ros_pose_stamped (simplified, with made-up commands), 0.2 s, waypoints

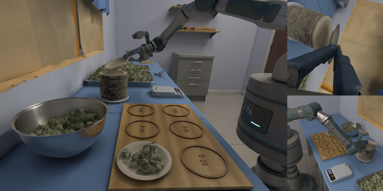R 669 -434 237, 82 48 -31, 27 15 95, 1. Base. Camera 617 531 342, -6 -94 -33, -100 5 3
pose: {position: {x: 0.6686, y: -0.4342, z: 0.2367}, orientation: {x: 0.404, y: 0.701, z: 0.510, w: 0.293}}
gripper: {position: 0.0013}
base: {forward: 0.0000, left: 0.0000, turn_left: 0.000}

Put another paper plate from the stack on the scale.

pose: {position: {x: 0.6679, y: -0.4349, z: 0.2372}, orientation: {x: 0.404, y: 0.701, z: 0.510, w: 0.293}}
gripper: {position: 0.0000}
base: {forward: 0.0003, left: -0.0006, turn_left: 0.000}
